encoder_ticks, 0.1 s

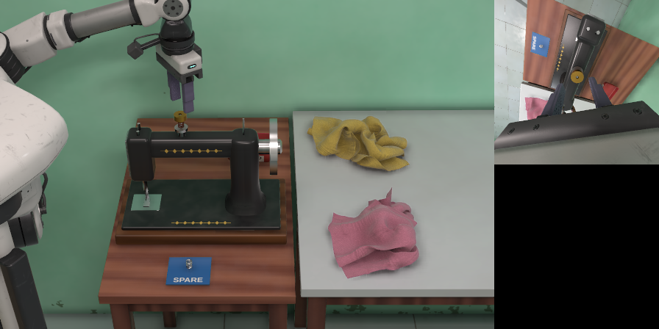R joints -53 105 71 102 71 104 150, 704 -4 308, 0 0 -100, 41 91 0, 46. Torso joints 605. Camera -379 -927 1212, 65 46 -60, 56 -83 -2
1443,3244,2859,3210,2852,3235,3756,46,605

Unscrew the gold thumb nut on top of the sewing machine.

1441,3236,2863,3213,2858,3233,3772,46,605
